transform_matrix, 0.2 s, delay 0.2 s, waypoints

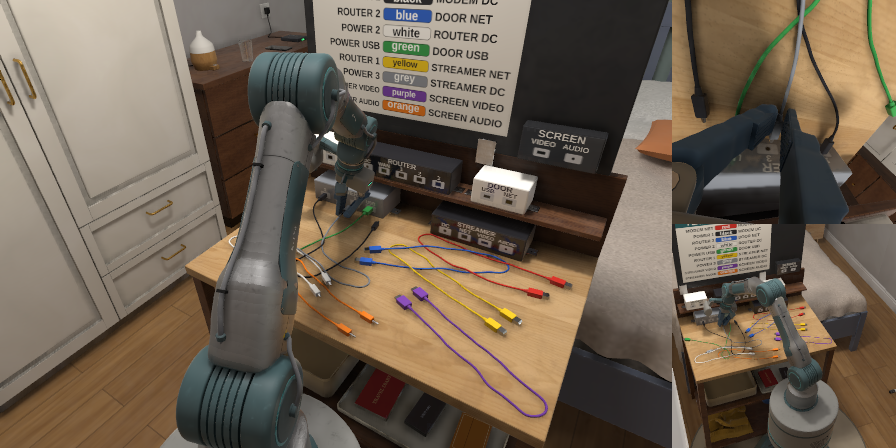R 662 148 31, 13 23 -97, 13 96 24, 10. Base. Camera -217 -268 645, 74 37 -56, 42 -91 -5
matrix: -0.984 0.129 0.126 0.662 0.156 0.961 0.229 0.148 -0.091 0.245 -0.965 0.031; gripper: 0.010
base: 0.000 0.000 0.000

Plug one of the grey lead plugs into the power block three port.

matrix: -0.983 0.127 0.131 0.669 0.155 0.961 0.229 0.146 -0.096 0.245 -0.965 0.028; gripper: 0.007
